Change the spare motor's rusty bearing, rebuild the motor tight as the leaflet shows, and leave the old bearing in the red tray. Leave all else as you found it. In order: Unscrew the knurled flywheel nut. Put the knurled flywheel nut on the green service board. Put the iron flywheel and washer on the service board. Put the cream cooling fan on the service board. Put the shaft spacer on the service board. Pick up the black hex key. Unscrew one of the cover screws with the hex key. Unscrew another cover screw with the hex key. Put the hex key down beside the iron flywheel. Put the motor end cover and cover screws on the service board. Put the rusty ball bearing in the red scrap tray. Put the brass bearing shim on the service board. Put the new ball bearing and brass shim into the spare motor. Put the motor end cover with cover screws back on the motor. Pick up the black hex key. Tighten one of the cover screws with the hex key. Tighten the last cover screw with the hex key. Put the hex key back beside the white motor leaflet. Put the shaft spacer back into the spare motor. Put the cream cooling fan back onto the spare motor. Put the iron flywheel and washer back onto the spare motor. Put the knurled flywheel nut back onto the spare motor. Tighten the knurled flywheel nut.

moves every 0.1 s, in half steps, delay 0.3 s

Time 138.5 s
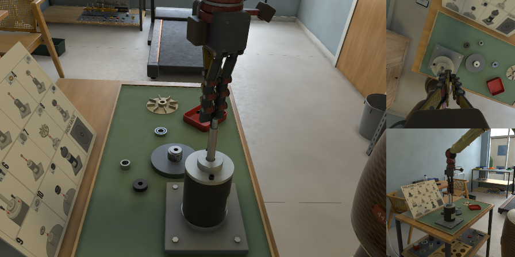C535 R511578377500600501460500592004e602456385

R505496509498622499500
R507498508498622499500
R508498506500622500500
R509498505500622500500
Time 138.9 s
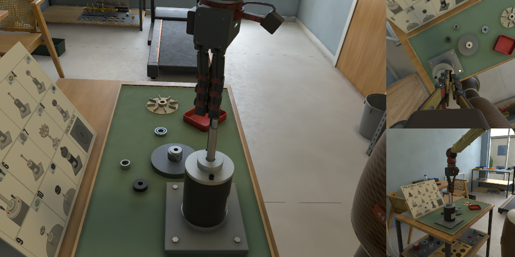C535 R511578379499600500534500594003e603456385

R512496504499622502500
R512496502499620502500
R511496499500620500500
R510496498500622500500
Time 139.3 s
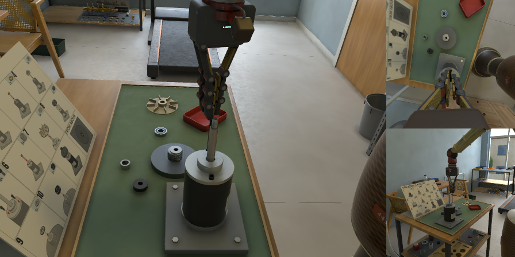C535 R512578380500600500598500521003e603455386

R508498496500622500500
R508498496500610500500
R505504497500556500500
R503508500500498500500
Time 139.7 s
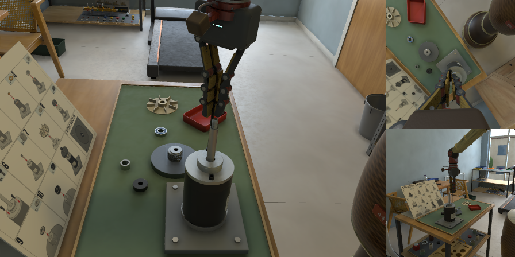C535 R514578380500600500584500446003e605455386

R502508501500482500500
hold
hold
R500500503500450500500
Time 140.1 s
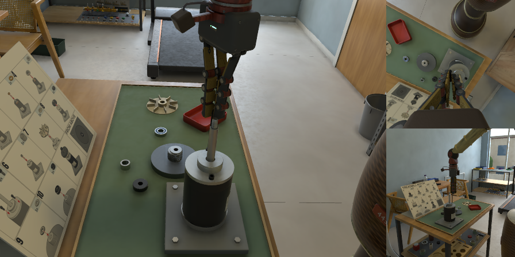C535 R514579380500600500556501417003e605455386

R496500505500400500500
R493500505500378500500
R493500502500376500500
R494500501500376500500
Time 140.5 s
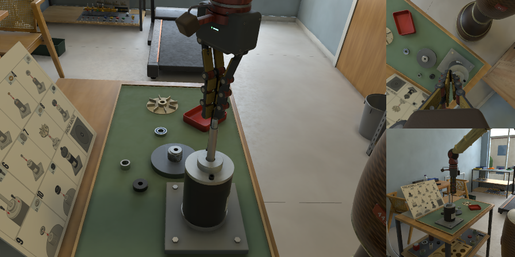C535 R514579380500600500574501433003e604455386

R494500498500378500500
R494500498500378500500
R495500496500376500500
R497500495499376502500
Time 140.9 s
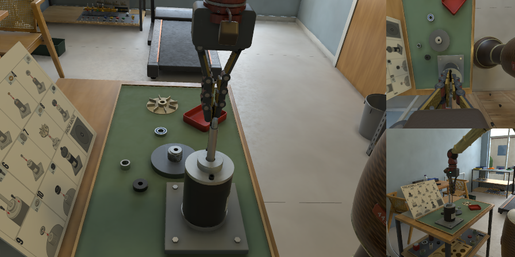C535 R513579380500600500600500506003e603456386

R498500493499376502500
R500500490500376500500
R502500491500376500500
R505500491500376500500
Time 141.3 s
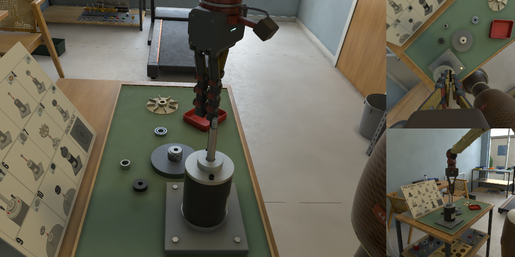C535 R511579380500600500558500581003e602456386

R506498492500388500500
R504492495500444500500
R503486500499510502500
R501486506499568502500
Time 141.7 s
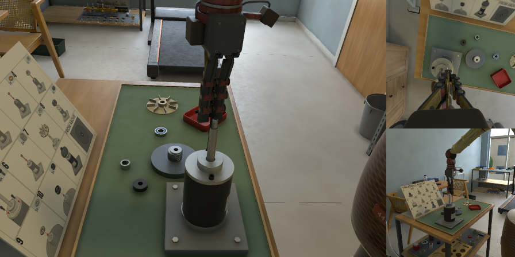C535 R511579378500600500462500593003e602456385

R499492507499604502500
R501496508498618499500
R502496510498620499500
R505496509500622500500
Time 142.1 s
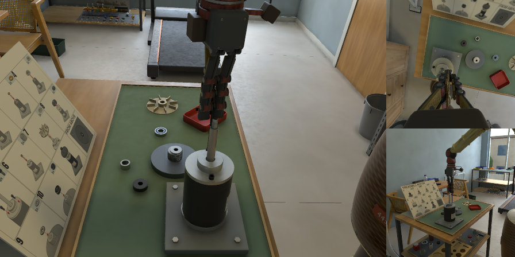C535 R511577378499600500479500598004e603455385

R507496508500622500500
R508496506499622502500
R509498505499622502500
R510498503500622500500
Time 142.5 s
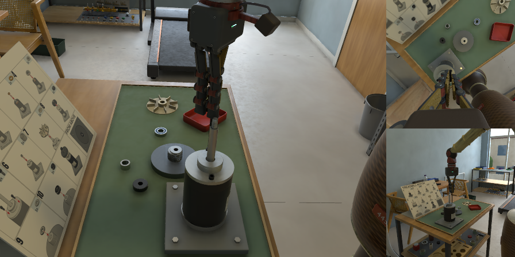C535 R511578379500600500554500584003e603456386

R512496502500622500500
R511496499500622500500
R510496498500620500500
R508498496500620500500
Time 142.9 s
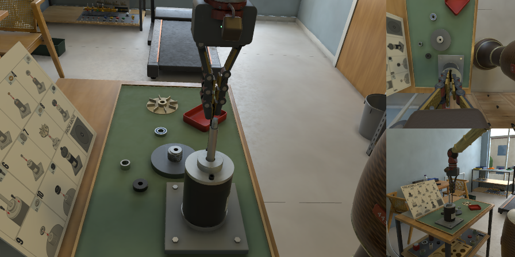C535 R513578380500600500600500499003e604455386

R508498496499612502500
R507504498499556502500
R503508500500490500500
R497508503500432500500
